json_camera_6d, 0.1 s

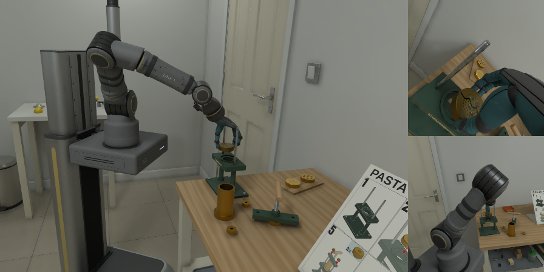R 80 31 1016, -5 95 30, 95 -5 30, 49, tips 12 7 105, 20 68 105, 5 69 105. Base. Camera 503, 5 -95 -30
{"arm": {"position": [0.080, 0.031, 1.016], "rotation": [-0.300, -0.301, 0.905, 0.953, -0.046, 0.301], "gripper": 0.049, "thumb": [0.012, 0.007, 0.105], "index": [0.020, 0.068, 0.105], "middle": [0.005, 0.069, 0.105]}, "base": [0.000, 0.000, 0.000]}

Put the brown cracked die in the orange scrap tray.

{"arm": {"position": [0.118, 0.009, 1.023], "rotation": [-0.282, -0.303, 0.910, 0.958, -0.041, 0.283], "gripper": 0.034, "thumb": [0.014, 0.029, 0.102], "index": [0.019, 0.057, 0.104], "middle": [0.005, 0.058, 0.103]}, "base": [0.000, 0.000, 0.000]}
